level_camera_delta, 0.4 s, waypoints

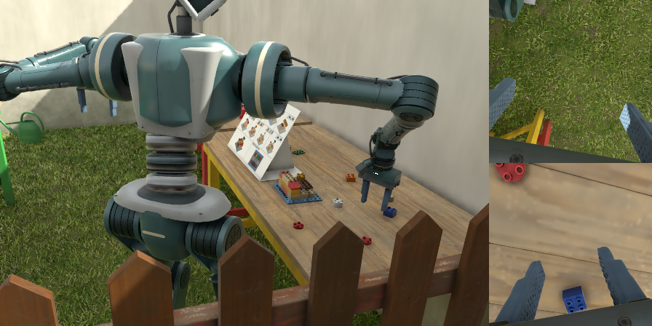R 405 576 1131, -2 100 5, -71 -5 70, 56. L -484 370 1367, 0 100 0, -93 0 35, 110. Base. Camera 653, 1 37 93, 100 -2 0

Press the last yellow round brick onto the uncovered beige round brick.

R597526379495548500501 L500500500
